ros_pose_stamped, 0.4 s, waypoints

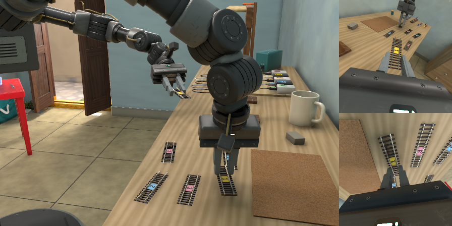R 410 -685 40, 12 22 -97, -88 48 0, 18. L 506 -314 101, -18 -91 -38, -98 19 0, 29. Camera 24 -1162 376, 45 83 -33, 88 -47 0
right_pose: {position: {x: 0.4095, y: -0.6846, z: 0.0396}, orientation: {x: -0.505, y: 0.854, z: 0.063, w: 0.109}}
right_gripper: {position: 0.0175}
left_pose: {position: {x: 0.5063, y: -0.3136, z: 0.1011}, orientation: {x: 0.529, y: -0.640, z: 0.353, w: 0.431}}
left_gripper: {position: 0.0293}

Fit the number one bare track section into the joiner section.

right_pose: {position: {x: 0.4534, y: -0.5424, z: 0.0922}, orientation: {x: -0.586, y: 0.801, z: 0.073, w: 0.099}}
right_gripper: {position: 0.0000}
left_pose: {position: {x: 0.5063, y: -0.3132, z: 0.1010}, orientation: {x: 0.530, y: -0.639, z: 0.354, w: 0.431}}
left_gripper: {position: 0.0000}
